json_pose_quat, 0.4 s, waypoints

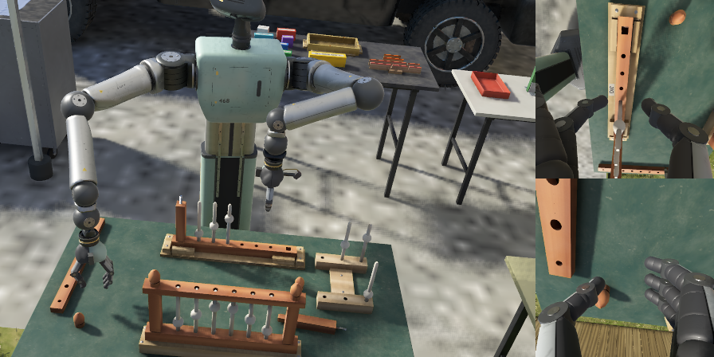R 560 -480 865, 17 3 -99, -16 99 1, 49, tips 0 -34 145, 23 33 147, 0 33 147, -23 33 147. L 387 86 1041, 0 -1 -100, 98 -19 0, 41, tips 0 30 144, 23 -101 131, 0 -29 147, -23 -102 129. Base. Camera 1878 -233 2199, -80 17 -57, 14 99 9
{"right": {"position": [0.560, -0.480, 0.865], "rotation": [0.085, -0.080, 0.993, 0.010], "gripper": 0.049, "thumb": [0.000, -0.034, 0.145], "index": [0.023, 0.033, 0.147], "middle": [0.000, 0.033, 0.147], "ring": [-0.023, 0.033, 0.147]}, "left": {"position": [0.387, 0.086, 1.041], "rotation": [0.002, 0.770, 0.638, -0.002], "gripper": 0.041, "thumb": [0.000, 0.030, 0.144], "index": [0.023, -0.101, 0.131], "middle": [0.000, -0.029, 0.147], "ring": [-0.023, -0.102, 0.129]}, "base": [0.000, 0.000, 0.000]}

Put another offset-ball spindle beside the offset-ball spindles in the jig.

{"right": {"thumb": [0.000, -0.035, 0.145]}, "left": {"position": [0.418, 0.229, 1.046], "rotation": [0.000, 0.770, 0.638, -0.001], "index": [0.023, -0.104, 0.128]}}
